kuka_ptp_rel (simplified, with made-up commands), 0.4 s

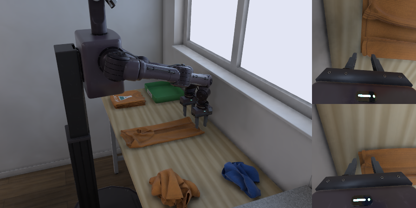R joints 75 4 -107 41 -67 3 40, 584 -76 55, 0 0 -100, -100 -1 0, 44. L joints 53 3 -40 36 -74 -56 8, 585 82 54, 0 0 -100, -100 -1 0, 44. Torso joints 814. Base. Camera -149 -1254 892, 32 83 -45, 93 -36 -1

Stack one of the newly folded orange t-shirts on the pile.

R: PTP_REL {A1 -0.23, A2 -1.03, A3 -0.33, A4 -2.27, A5 -0.18, A6 1.07, A7 -0.82}
L: PTP_REL {A1 -0.02, A2 -0.18, A3 -0.11, A4 -0.33, A5 0.49, A6 0.07, A7 -0.37}
